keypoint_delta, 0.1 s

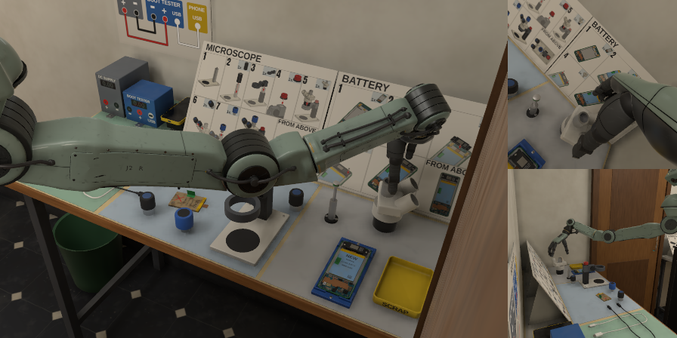R 328 694 953, 0 100 -1, 23 1 97, 115, tips 20 -13 148, 27 125 149, 5 126 150, -16 126 145. Base. Camera 863, 1 59 81, 100 -1 0

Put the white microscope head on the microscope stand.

R500509500t500501500i500500501m500498500r500498500 B500500500
